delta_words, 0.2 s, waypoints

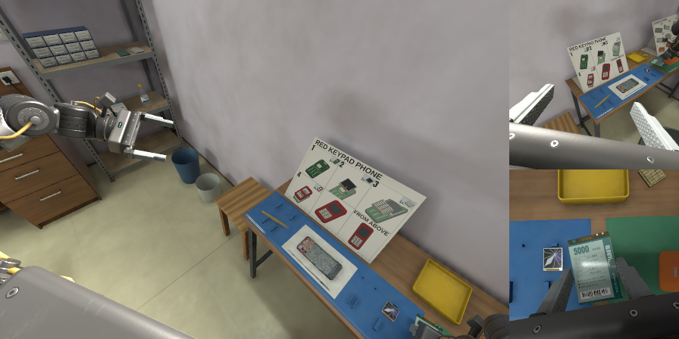R 460 706 80, 30 91 30, 79 -6 -61, 61. L -250 351 475, 91 38 14, 4 26 -97, 110. Camera 775, 0 70 71, 100 0 0

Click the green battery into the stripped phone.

R left 24 down 1 away 25 ccw 10 close 5 L right 0
